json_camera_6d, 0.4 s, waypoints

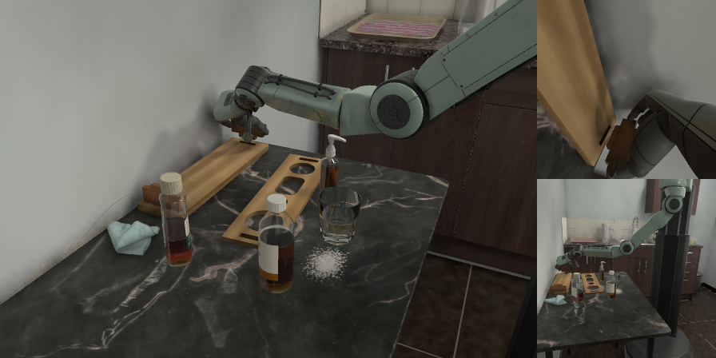R -60 -138 1269, 35 29 89, -88 -21 42, 61, tips 20 2 149, 19 110 150, 8 55 76, -14 51 67. Base. Camera 548, 0 -88 -47
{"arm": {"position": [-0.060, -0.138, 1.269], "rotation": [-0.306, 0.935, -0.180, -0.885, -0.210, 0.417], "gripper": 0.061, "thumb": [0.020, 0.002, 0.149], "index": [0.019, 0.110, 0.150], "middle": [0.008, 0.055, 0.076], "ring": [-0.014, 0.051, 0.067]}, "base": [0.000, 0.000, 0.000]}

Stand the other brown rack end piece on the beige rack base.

{"arm": {"position": [-0.060, -0.133, 1.272], "rotation": [-0.299, 0.937, -0.180, -0.892, -0.207, 0.402], "gripper": 0.046, "thumb": [0.023, 0.044, 0.145], "index": [0.023, 0.069, 0.146], "middle": [0.008, 0.054, 0.076], "ring": [-0.014, 0.051, 0.067]}, "base": [0.000, 0.000, 0.001]}
